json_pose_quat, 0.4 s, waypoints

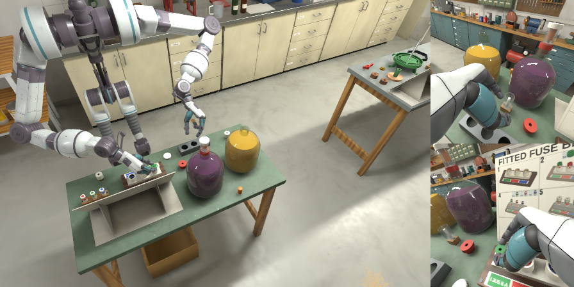R 545 79 82, -6 69 -72, 100 8 0, 11, tips 23 34 153, 23 77 155, 9 54 83. L 481 343 162, 46 -45 -77, -70 -71 -1, 23, tips 21 -27 154, 22 -88 155, 8 -54 93. Base. Camera 1442 -16 1185, -60 31 -74, 45 89 1
{"right": {"position": [0.545, 0.079, 0.082], "rotation": [0.275, -0.628, -0.682, -0.255], "gripper": 0.011, "thumb": [0.023, 0.034, 0.153], "index": [0.023, 0.077, 0.155], "middle": [0.009, 0.054, 0.083]}, "left": {"position": [0.481, 0.343, 0.162], "rotation": [0.126, 0.870, -0.356, 0.317], "gripper": 0.023, "thumb": [0.021, -0.027, 0.154], "index": [0.022, -0.088, 0.155], "middle": [0.008, -0.054, 0.093]}, "base": [0.000, 0.000, 0.000]}

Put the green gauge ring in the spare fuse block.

{"right": {"position": [0.545, 0.079, 0.074], "rotation": [0.270, -0.631, -0.682, -0.253], "gripper": 0.000, "thumb": [0.024, 0.038, 0.152], "index": [0.024, 0.072, 0.154]}, "left": {"rotation": [0.124, 0.869, -0.358, 0.318], "gripper": 0.024, "thumb": [0.021, -0.028, 0.154], "middle": [0.009, -0.055, 0.092]}}
